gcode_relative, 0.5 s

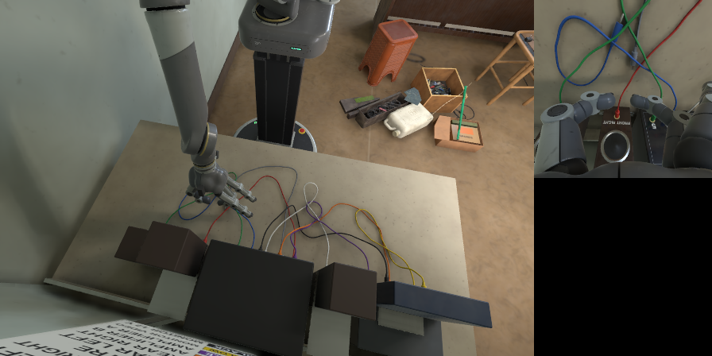R 641 -76 88, 26 4 -96, -6 100 2, 22, tips 0 -24 158, 30 125 157, 0 21 160, -30 125 157. Base. Camera 876 158 863, -42 -10 -90, -22 98 0

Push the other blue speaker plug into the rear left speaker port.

G91 G1 X-7.0 Y-43.2 Z-23.0 A-0.9 B9.3 C-2.1 S22.2
